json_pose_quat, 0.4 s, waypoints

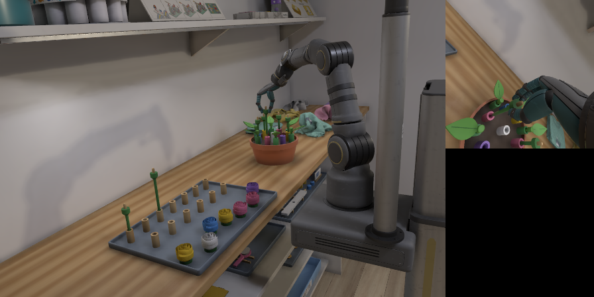R 442 -266 224, 1 0 -100, 100 0 1, 15, tips 13 25 104, 20 52 105, 6 53 105. Base. Camera -167 1029 524, 51 -81 -30, -85 -51 -8
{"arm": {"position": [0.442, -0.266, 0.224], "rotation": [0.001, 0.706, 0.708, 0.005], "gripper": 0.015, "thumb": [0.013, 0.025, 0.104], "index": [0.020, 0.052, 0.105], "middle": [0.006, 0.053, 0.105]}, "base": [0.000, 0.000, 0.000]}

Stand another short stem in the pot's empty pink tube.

{"arm": {"position": [0.441, -0.266, 0.221], "gripper": 0.001, "thumb": [0.014, 0.037, 0.101], "index": [0.019, 0.046, 0.104], "middle": [0.005, 0.047, 0.103]}}
